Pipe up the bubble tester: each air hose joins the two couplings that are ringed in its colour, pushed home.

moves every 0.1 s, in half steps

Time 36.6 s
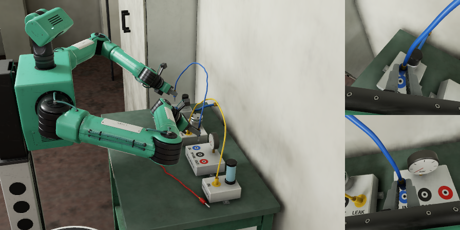C529 R529746656572565523530499405014e495698551 L503747755560566546561500421014e402690789

hold
hold
hold
hold
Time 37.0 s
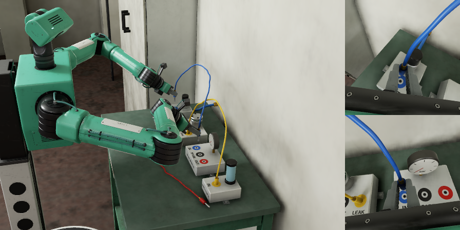C529 R529746656572565523530499405014e495698551 L503747755560566546561500421014e402690789

hold
hold
hold
hold
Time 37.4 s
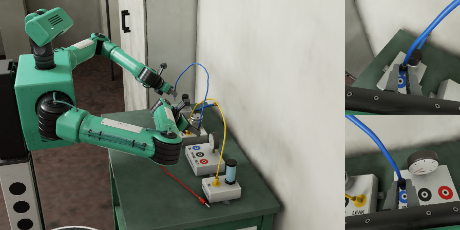C529 R529746656572565523530499405014e495698551 L503747755560566546561500421014e402690789

R493510499 L496510492501500498500
R486524502501500498500 L495522486
R489532501502500497500 L497528488501500498500
R493532499e499516507 L498528493
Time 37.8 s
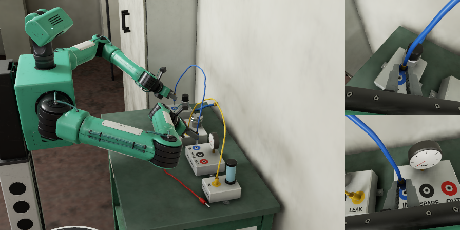C529 R527752656573564523530500405014e494701552 L503752753560565547561500421014e403692788

R496524499 L498522496501500498500e507510498
R497516500 L497516498e507502498
R498512499 L497512498e508502496
R498512496 L497512498
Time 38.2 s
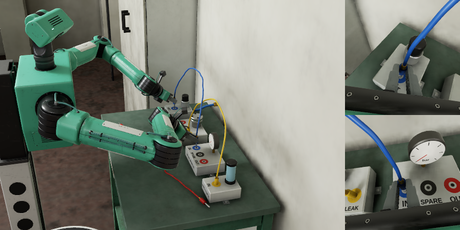C529 R526756657573564523530500405014e494703553 L503756753561564547561500421014e404694788

R498508496 L498506499
hold
R498498499
hold
R498500499 L498500499
R498510499 L498510499
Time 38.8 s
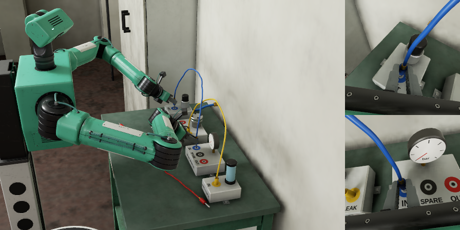C529 R526757657573564523530500405014e494704553 L503757753561564547561500421014e404694787

R498522499 L500522497
R498530499 L498530499
R500540497 L498538499
R498544499 L498542499
